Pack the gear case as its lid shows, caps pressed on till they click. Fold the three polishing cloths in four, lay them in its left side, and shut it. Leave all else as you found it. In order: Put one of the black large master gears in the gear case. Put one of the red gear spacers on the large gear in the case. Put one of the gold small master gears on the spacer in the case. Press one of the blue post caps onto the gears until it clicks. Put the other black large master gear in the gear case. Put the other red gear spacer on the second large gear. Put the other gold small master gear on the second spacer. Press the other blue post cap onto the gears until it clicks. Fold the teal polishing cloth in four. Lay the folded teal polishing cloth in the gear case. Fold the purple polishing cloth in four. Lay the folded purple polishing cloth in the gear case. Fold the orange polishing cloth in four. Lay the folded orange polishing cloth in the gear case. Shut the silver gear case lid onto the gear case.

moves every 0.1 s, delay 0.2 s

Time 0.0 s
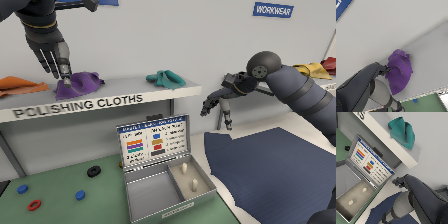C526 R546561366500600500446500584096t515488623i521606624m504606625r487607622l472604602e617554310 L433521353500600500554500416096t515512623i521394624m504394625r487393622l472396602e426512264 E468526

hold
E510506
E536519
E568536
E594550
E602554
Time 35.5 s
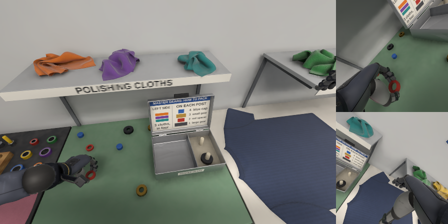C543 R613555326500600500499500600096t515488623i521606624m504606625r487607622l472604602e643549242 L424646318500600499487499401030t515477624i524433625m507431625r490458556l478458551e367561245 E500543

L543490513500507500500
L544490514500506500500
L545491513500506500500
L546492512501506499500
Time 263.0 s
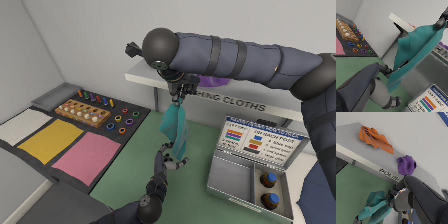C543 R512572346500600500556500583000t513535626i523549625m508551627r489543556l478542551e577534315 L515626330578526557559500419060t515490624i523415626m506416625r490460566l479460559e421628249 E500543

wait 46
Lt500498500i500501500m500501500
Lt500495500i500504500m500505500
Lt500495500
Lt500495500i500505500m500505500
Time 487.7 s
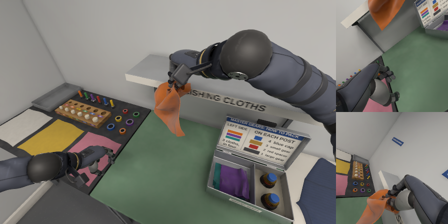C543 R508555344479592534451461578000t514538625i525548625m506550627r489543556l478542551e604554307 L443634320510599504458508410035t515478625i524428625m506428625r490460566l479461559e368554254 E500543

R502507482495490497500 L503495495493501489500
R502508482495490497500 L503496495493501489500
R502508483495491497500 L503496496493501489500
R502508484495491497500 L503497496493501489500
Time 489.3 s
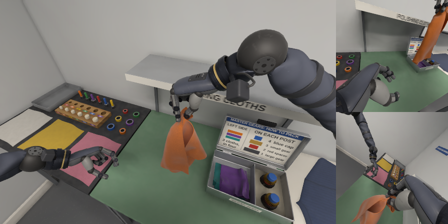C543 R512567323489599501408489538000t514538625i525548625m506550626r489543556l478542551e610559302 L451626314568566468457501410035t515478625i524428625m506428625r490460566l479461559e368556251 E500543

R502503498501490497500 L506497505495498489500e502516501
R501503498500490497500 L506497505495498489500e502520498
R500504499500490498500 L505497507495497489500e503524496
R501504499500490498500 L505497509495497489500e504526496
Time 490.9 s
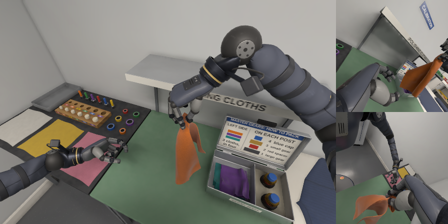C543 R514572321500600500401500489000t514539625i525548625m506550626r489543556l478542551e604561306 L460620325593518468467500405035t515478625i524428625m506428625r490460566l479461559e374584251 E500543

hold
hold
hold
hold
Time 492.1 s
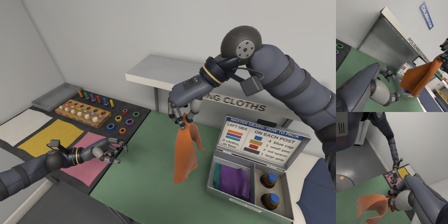C543 R514572321500600500401500489000t514539625i525548625m506550626r489543556l478542551e604562306 L459620325593517468467500406035t515478625i524428625m506428625r490460566l479461559e375584252 E500543

hold
hold
hold
hold
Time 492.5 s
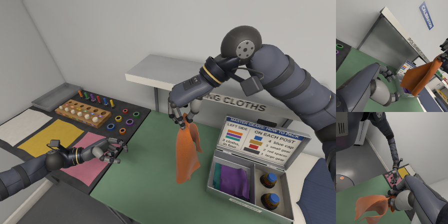C543 R514572321500600500401500489000t514539625i525548625m506550626r489543556l478542551e604562306 L459620325593517468467500406035t515478625i524428625m506428625r490460566l479461559e375584251 E500543

hold
hold
hold
hold
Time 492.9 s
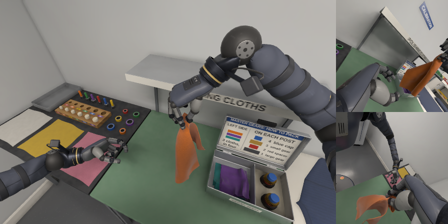C543 R514572321500600500401500489000t514539625i525548625m506550626r489543556l478542551e604562306 L459620325593517468467500406035t515478625i524428625m506428625r490460566l479461559e375584251 E500543

hold
hold
hold
hold
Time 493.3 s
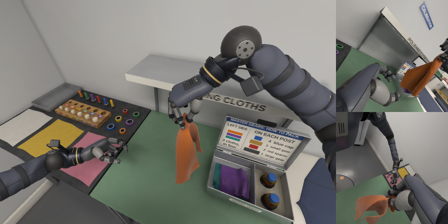C543 R514572321500600500401500489000t514539625i525548625m506550626r489543556l478542551e604562306 L459620325593517468467500406035t515478625i524428625m506428625r490460566l479461559e375584251 E500543

hold
hold
hold
hold
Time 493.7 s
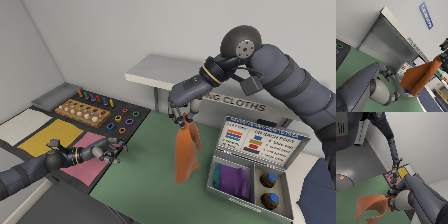C543 R514572321500600500401500489000t514539625i525548625m506550626r489543556l478542551e604562306 L459620325593517468467500406035t515478625i524428625m506428625r490460566l479461559e375584251 E500543

hold
hold
hold
hold
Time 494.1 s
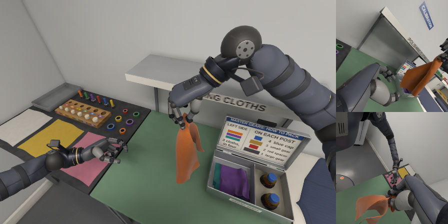C543 R514572321500600500401500489000t514539625i525548625m506550626r489543556l478542551e604562306 L459620325593517468467500406035t515478625i524428625m506428625r490460566l479461559e375584251 E500543

hold
hold
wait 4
R500498500500498500500 L507502501499500497500
R500496500500496500500 L514505503498501495500e511521502
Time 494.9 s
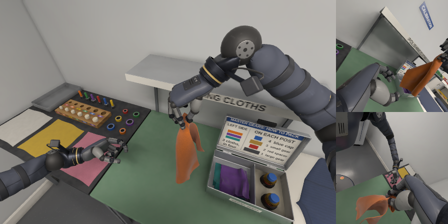C543 R514572321500600500401500489000t514539625i525548625m506550626r489543556l478542551e604562306 L459620325593517468467500406035t515478625i524428625m506428625r490460566l479461559e375584251 E500543

R500495500500495500500 L518508504497501493500e517530503
R500494500500495500500 L521510505496502492500e520532504
R500494500500495500500 L523510505496502491500e523532505
R500494500500494500500 L524509505497501491500e525532504
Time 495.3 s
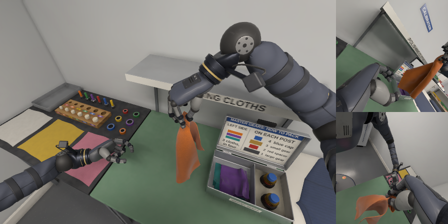C543 R514570321500600500401500484000t514539625i525548625m506550626r489543556l478542551e603561307 L466622326594508466466500406035t515478625i524428625m506428625r490460566l479461559e379592252 E500543

R501494500500494500500 L524510504497501491500e527531503
R500494500500494500500 L524510504496502491500e529530504
R500494500500494500500 L525510504496502491500e531527504
R500495500500495500500 L525510505497501492500e532525503
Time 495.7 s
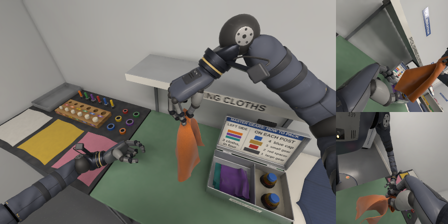C543 R514568321500600500403500475000t514539625i525548625m506550626r489543556l478542551e601560308 L476626328593493463463500407035t515478625i524428625m506428625r490460566l479461559e390606254 E500543

R500495500500495500500 L525510505497501492500e532523503
R500494499500494500500 L524510504497501493500e533522502
R500494499500494500500 L523509503497501493500e533519501
R500494500500494500500 L522509503497501493500e532516502
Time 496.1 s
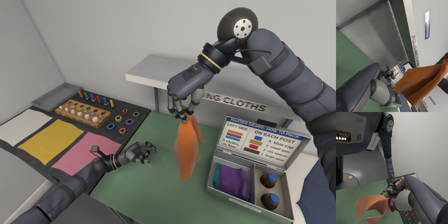C543 R514565321500600500406500467000t514539625i525548625m506550626r489543556l478542551e599559309 L487630330590479462461500408035t515478625i524428625m506428625r490460566l479461559e404617256 E500543

R500494500500495500500 L519508503497501494500e530513502
R500495500500495500500 L516506503498500496500e527511500
R500496500500496500500 L513505502499500497500e521508500
R500497500500497500500 L510504501499500497500e516506501
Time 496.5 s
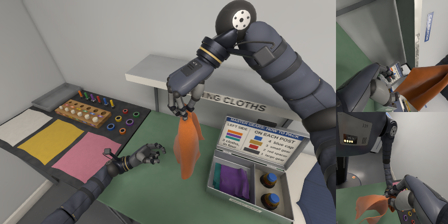C543 R514563321500600500409500459000t514539625i525548625m506550626r489543556l478542551e596558311 L496633332587469462460500408035t515478625i524428625m506428625r490460566l479461559e418625257 E500543

L505501501e509503501
hold
R500500499
hold
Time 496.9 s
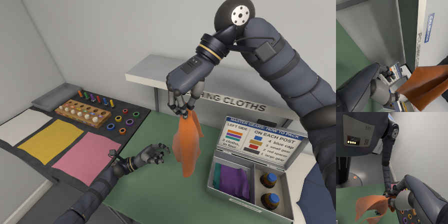C543 R514562321500600500410500456000t514539625i525548625m506550626r489543556l478542551e595557311 L499634333586466462460500408035t515478625i524428625m506428625r490460566l479461559e425627257 E500543

hold
L501500500
hold
hold
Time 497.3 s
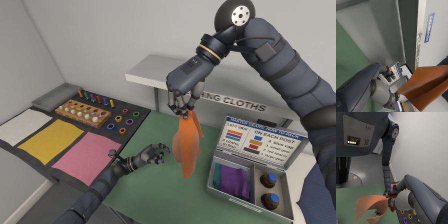C543 R514562321500600500410500456000t514539625i525548625m506550626r489543556l478542551e595557311 L499634332586466462460500408035t515478625i524428625m506428625r490460566l479461559e425627257 E500543

hold
hold
hold
hold
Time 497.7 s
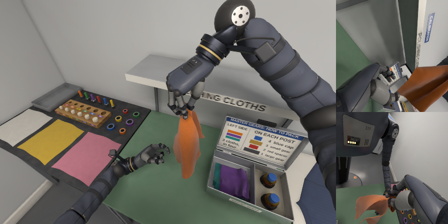C543 R514562321500600500410500456000t514539625i525548625m506550626r489543556l478542551e595557311 L499635332586466462460500408035t515478625i524428625m506428625r490460566l479461559e425627257 E500543

hold
hold
hold
hold
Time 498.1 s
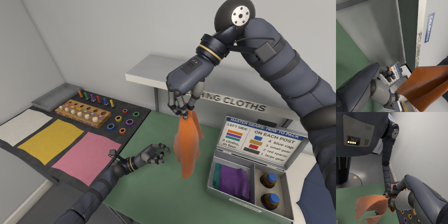C543 R514562321500600500410500456000t514539625i525548625m506550626r489543556l478542551e595557311 L499635333586466462460500408035t515478625i524428625m506428625r490460566l479461559e425627257 E500543

hold
hold
hold
hold
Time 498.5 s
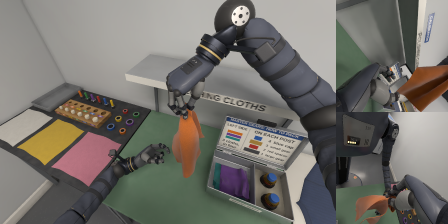C543 R514562321500600500410500456000t514539625i525548625m506550626r489543556l478542551e595557311 L499634333586466462460500408035t515478625i524428625m506428625r490460566l479461559e425627258 E500543

L504498498500501500500
L509496497
L513495496500502500500
L514495496
L514495496500502500500
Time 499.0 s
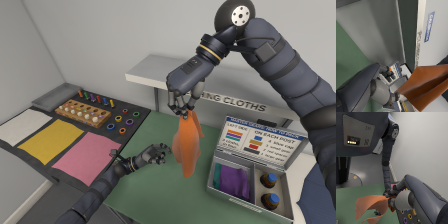C543 R514562321500600500410500456000t514539625i525548625m506550626r489543556l478542551e595557311 L500634332586466461459500409035t515478625i524428625m506428625r490460566l479461559e426628257 E500543

L514495494
L514495494500501500500
L514495493
L513495494500501500500
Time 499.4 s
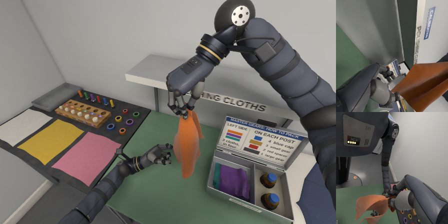C543 R514562321500600500410500456000t514539625i525548625m506550626r489543556l478542551e595557311 L507631330585466459457500410035t515478625i524428625m506428625r490460566l479461559e428628257 E500543

L511496495
L509496496500501500500
L506498496
L503499498
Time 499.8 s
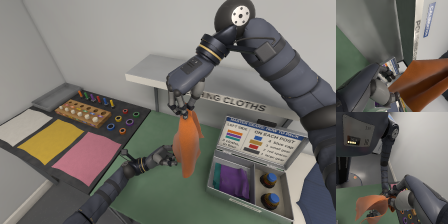C543 R514562321500600500410500456000t514539625i525548625m506550626r489543556l478542551e595557311 L512630328584466458455500411035t515478625i524428625m506428625r490460566l479461559e429629256 E500543

hold
hold
Lt500495500i500504500m500504500
Lt500494500m500505500
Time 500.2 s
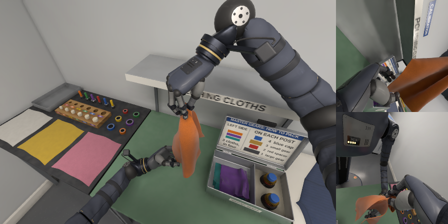C543 R514562321500600500410500456000t514539625i525548625m506550626r489543556l478542551e595557311 L515629326584466457455500411035t515478625i524428625m506428625r490460566l479461559e430629256 E500543

Lt500494500i500504500m500505500
Lt500495500i500504500m500505500
Lt500495500i500504500m500505500
Lt500495500i500504500m500505500
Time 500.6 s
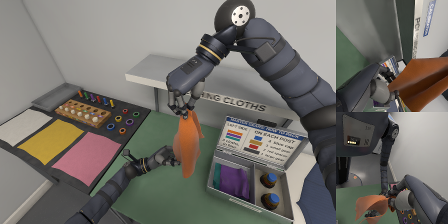C543 R514562321500600500410500456000t514539625i525548625m506550626r489543556l478542551e595557311 L515629326584466457455500411026t515473625i524432625m506433625r490460566l479461559e430629256 E500543

Lt500495500i500505500m500505500
Lt500495500i500505500m500505500
Lt500495500i500505500m500505500
Lt500495500i500505500m500505500
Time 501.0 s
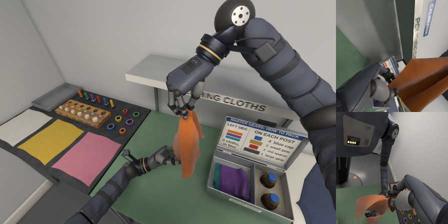C543 R514562321500600500410500456000t514539625i525548625m506550626r489543556l478542551e595557311 L515629326584466457455500411016t515468625i524436625m506438625r490460566l479461559e430629256 E500543

Lt500495500i500505500m500505500
Lt500495500i500505500m500505500
Lt500494500i500505500m500505500
Lt500494500i500505500m500505500
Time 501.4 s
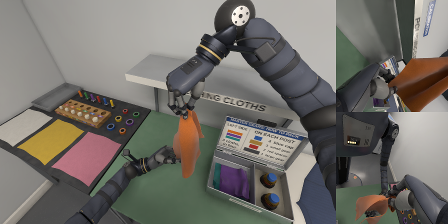C543 R514562321500600500410500456000t514539625i525548625m506550626r489543556l478542551e595557311 L515629326584466457455500411003t515462625i524443625m506445625r490460566l479461559e430629256 E500543

Lt500494499i500506499m500506499
Li499507499
Lt500485495i498508497m500509496r500500499
Lt502473490i496513495m499513493r500500497l500500498
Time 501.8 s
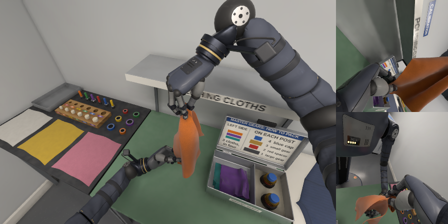C543 R514562321500600500410500456000t514539625i525548625m506550626r489543556l478542551e595557311 L515629326584466457455500411000t515459626i525447626m506448627r490460566l479461559e430629256 E500543

Lt503464484i495515493m498517490l501500497
Lt503464484i494515493m497517490r500500497
Lr500500497l501499497
hold
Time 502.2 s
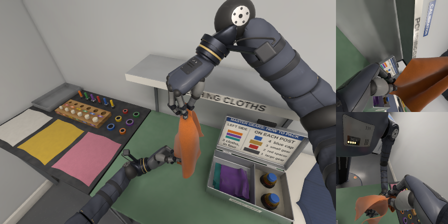C543 R514562321500600500410500456000t514539625i525548625m506550626r489543556l478542551e595557311 L515629326584466457455500411000t515459626i524451625m507450627r490460564l479461557e430629256 E500543

Li494512494r500500497l500500498
Lr500499497l500500498
Ll500500498
Li498516493r500499498l500499498
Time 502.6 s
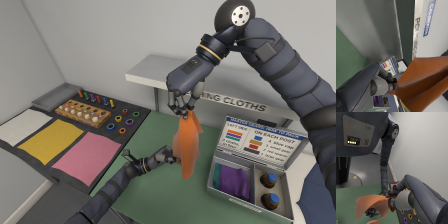C543 R514562321500600500410500456000t514539625i525548625m506550626r489543556l478542551e595557311 L515629326584466457455500411000t515457626i525452625m507450627r490460560l479460554e430629256 E500543

Lr500499498
Li498516493l500499499
Ll500499499
Lr499499499
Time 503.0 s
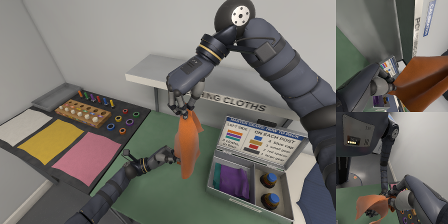C543 R514562321500600500410500456000t514539625i525548625m506550626r489543556l478542551e595557311 L515629326584466457455500411000t513458626i521451625m506451626r490459557l479460552e430629256 E500543

Li495514493
Lr500499499
hold
hold
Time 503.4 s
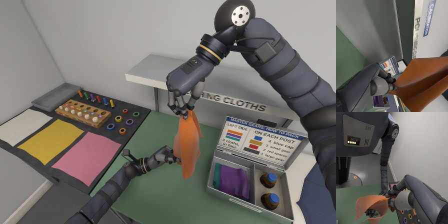C543 R514562321500600500410500456000t514539625i525548625m506550626r489543556l478542551e595557311 L515629326584466457455500411000t514458626i525452625m507451626r490458556l478459551e430629256 E500543

hold
hold
hold
hold
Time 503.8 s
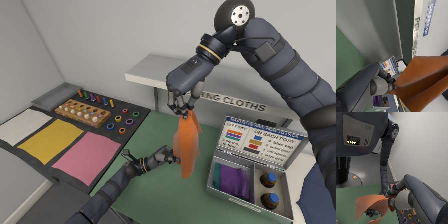C543 R514562321500600500410500456000t514539625i525548625m506550626r489543556l478542551e595557311 L515629326584466457455500411000t514458626i524451625m507451626r490457556l478459551e430629256 E500543

hold
hold
hold
hold
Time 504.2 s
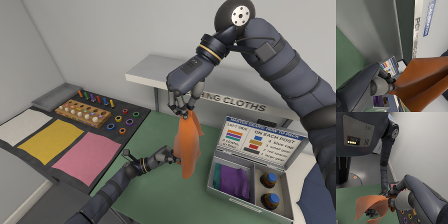C543 R514562321500600500410500456000t514539625i525548625m506550626r489543556l478542551e595557311 L515629326584466457455500411000t514458626i524451625m507451626r490457556l478459551e430629256 E500543

hold
hold
hold
hold
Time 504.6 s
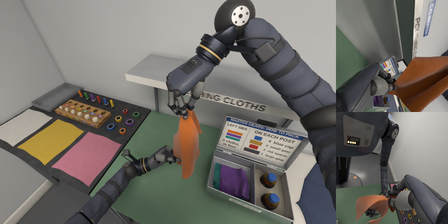C543 R514562321500600500410500456000t514539625i525548625m506550626r489543556l478542551e595557311 L515629326584466457455500411000t514458626i524451625m507451626r490457556l478459551e430629256 E500543

hold
hold
hold
hold
